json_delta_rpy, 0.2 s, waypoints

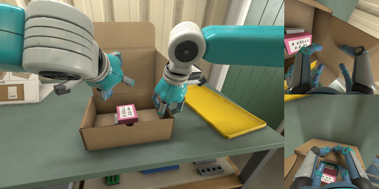R 477 -151 58, 27 2 -96, -72 66 -19, 12, tips 0 -11 123, 11 0 122, 0 14 123, -12 0 121. L 512 -7 163, 81 -23 -54, 40 89 22, 65, tips 0 39 123, 40 0 123, 0 -39 123, -39 0 123. Base. Head -11 30. Camera 165 -17 306, 85 -17 -50, -19 -98 0

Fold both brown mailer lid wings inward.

{"right": {"position": {"x": -0.5, "y": 0.4, "z": 0.3}, "rotation": {"roll": -0.1, "pitch": 0.1, "yaw": 0.6}, "grip": 0.00, "thumb": {"thumb_x": 0.0, "thumb_y": 15.1, "thumb_z": -8.8}, "index": {"index_x": -19.0, "index_y": 1.0, "index_z": -12.0}, "middle": {"middle_x": -1.0, "middle_y": -22.0, "middle_z": -14.0}, "ring": {"ring_x": 18.0, "ring_y": 1.0, "ring_z": -11.0}}, "left": {"position": {"x": -8.8, "y": -0.7, "z": 5.0}, "rotation": {"roll": 0.5, "pitch": 0.2, "yaw": -0.5}, "grip": 0.53, "thumb": {"thumb_x": 0.0, "thumb_y": 1.2, "thumb_z": 1.0}, "index": {"index_x": 0.5, "index_y": 0.0, "index_z": 0.0}, "middle": {"middle_x": 0.0, "middle_y": -0.9, "middle_z": 0.2}, "ring": {"ring_x": -0.4, "ring_y": 0.0, "ring_z": 0.0}}, "base": {"forward": 0.1, "left": 0.0, "turn_left": 0.0}}
